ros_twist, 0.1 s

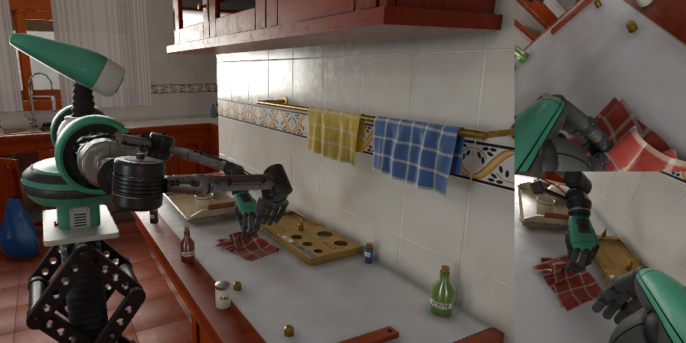R 410 -319 178, -15 34 -93, 64 75 17, 36, tips 15 21 124, 21 72 125, 4 73 125, -12 73 122, -28 75 109. L 474 -82 52, -1 0 -100, -5 100 0, 0, tips 11 -46 121, 22 -51 125, 5 -56 126, -13 -47 122, -27 -49 109. Base. Camera -86 -1313 591, 43 87 -23, 90 -45 -1

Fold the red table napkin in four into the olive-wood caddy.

right_twist: {linear: {x: 0.000, y: 0.000, z: 0.000}, angular: {x: 0.00, y: 0.00, z: 0.00}}
right_gripper: {position: 0.036}
right_thumb: {thumb_x: 0.000, thumb_y: 0.000, thumb_z: 0.000}
right_index: {index_x: 0.000, index_y: 0.000, index_z: 0.000}
right_middle: {middle_x: 0.000, middle_y: 0.000, middle_z: 0.000}
right_ring: {ring_x: 0.000, ring_y: 0.000, ring_z: 0.000}
right_little: {little_x: 0.000, little_y: 0.000, little_z: 0.000}
left_twist: {linear: {x: 0.000, y: 0.006, z: -0.064}, angular: {x: 0.00, y: 0.00, z: 0.00}}
left_gripper: {position: 0.000}
left_thumb: {thumb_x: 0.000, thumb_y: 0.000, thumb_z: 0.000}
left_index: {index_x: 0.000, index_y: 0.000, index_z: 0.000}
left_middle: {middle_x: 0.000, middle_y: 0.000, middle_z: 0.000}
left_ring: {ring_x: 0.000, ring_y: 0.000, ring_z: 0.000}
left_little: {little_x: 0.000, little_y: 0.000, little_z: 0.000}
cmd_vel: {linear: {x: 0.000, y: 0.000}, angular: {z: 0.00}}
